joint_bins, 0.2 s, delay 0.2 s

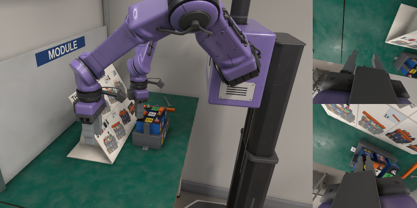R joints 130 -13 40 102 -28 -44 50, 391 40 936, 0 0 -100, 51 -86 0, 9. L joints 149 43 11 110 -39 -64 43, 466 337 1013, 0 0 -100, -3 -100 0, 46. Torso joints 820. Base. Camera 195 943 1435, 12 -89 -44, -99 -15 3

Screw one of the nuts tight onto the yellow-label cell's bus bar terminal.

125 131 131 128 121 125 112 36 128 128 128 128 128 128 128 124 128 128 128 128
